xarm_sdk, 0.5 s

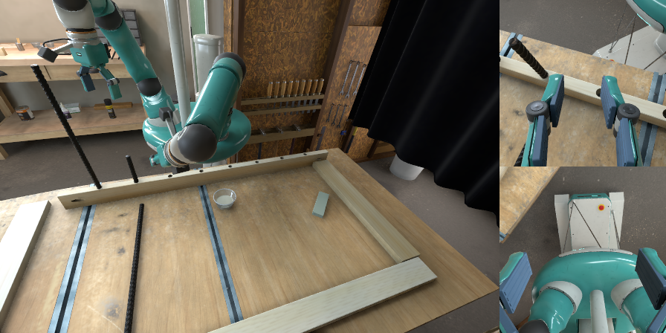R 437 38 254, 0 0 -100, 0 -100 0, 96. L 481 270 139, -27 -74 -61, -88 44 -15, 36. Camera 830 673 514, -72 -30 -62, -43 90 6
right.set_servo_cartesian([437.3, 37.7, 254.1, -180.0, 0.0, 0.0])
right.set_gripper_position(850)
left.set_servo_cartesian([481.1, 269.5, 138.6, -166.5, -50.9, -127.1])
left.set_gripper_position(321)

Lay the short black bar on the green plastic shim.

right.set_servo_cartesian([437.2, 37.7, 254.2, -180.0, 0.0, 0.0])
left.set_servo_cartesian([531.8, 247.1, 120.0, -177.5, -64.1, -102.4])
